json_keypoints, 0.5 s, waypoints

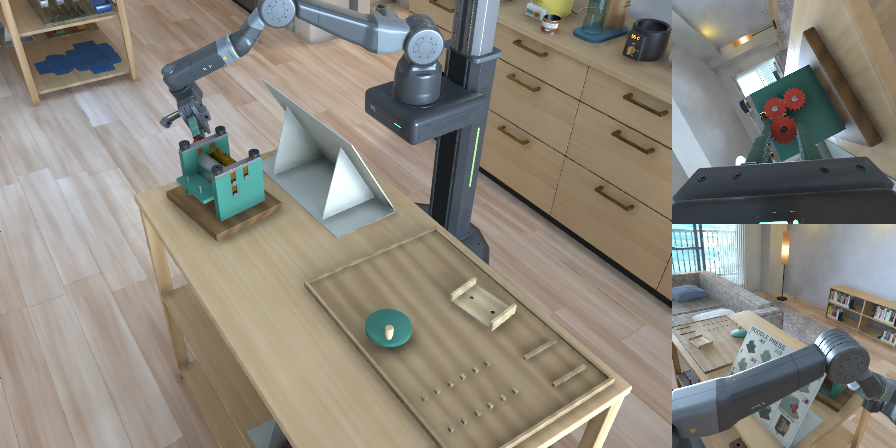R 742 -98 126, 25 95 -16, -38 -5 -92, 35. Base. Camera 1270 1402 1073, -42 -65 -63, -84 54 0
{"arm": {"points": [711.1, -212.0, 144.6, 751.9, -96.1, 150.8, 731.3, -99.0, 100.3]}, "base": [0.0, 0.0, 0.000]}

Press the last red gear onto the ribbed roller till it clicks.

{"arm": {"points": [708.5, -198.5, 144.3, 747.1, -83.0, 144.6, 731.3, -85.2, 105.9]}, "base": [0.0, -0.1, 0.000]}
